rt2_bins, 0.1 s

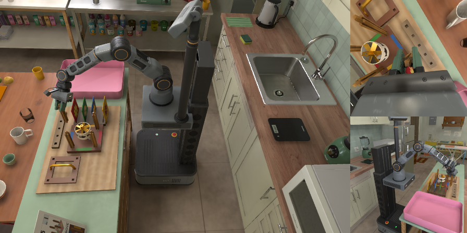R 624 180 202, 24 55 -80, 92 -40 0, 19. Base. Camera 106 1133 1336, -8 -62 -78, -100 4 7

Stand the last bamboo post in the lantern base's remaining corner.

0 121 132 128 127 128 143 255 128 128 128
